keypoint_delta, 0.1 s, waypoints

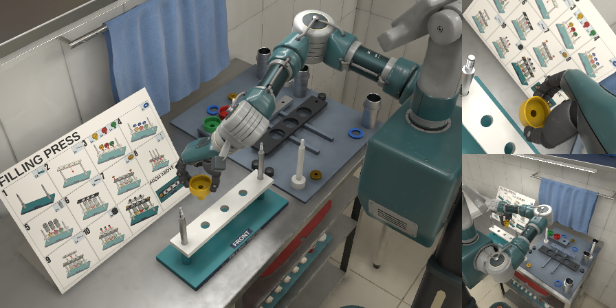R -81 875 840, 1 100 0, -93 0 36, 45, tips 15 16 124, 23 76 125, 6 76 125, -10 43 56, -22 42 50. Base. Camera 1036, -1 68 73, 100 1 0

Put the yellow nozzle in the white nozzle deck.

R501512452488500507515501497t502523495i500488498m500487497r500500500l501500500 B500500500
